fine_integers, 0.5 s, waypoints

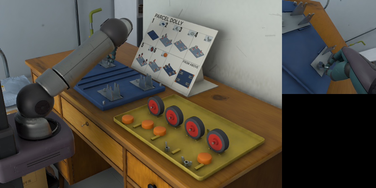R 599 398 55, 21 10 -97, -18 98 7, 0, tips 16 40 124, 17 54 125, 7 45 62, -10 43 56, -22 42 51. Base. Camera -258 -977 661, 54 71 -44, 80 -60 0
59898,39824,5453,-2464,29080,1261,0,1559,3985,12352,1694,5416,12496,662,4482,6234,-1048,4287,5611,-2191,4180,5052,0,0,0

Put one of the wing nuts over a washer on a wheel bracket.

59931,39835,5080,-2458,29081,1253,0,1556,4114,12339,1688,5341,12499,660,4427,6259,-1070,4312,5606,-2120,4097,5108,-2,1,0
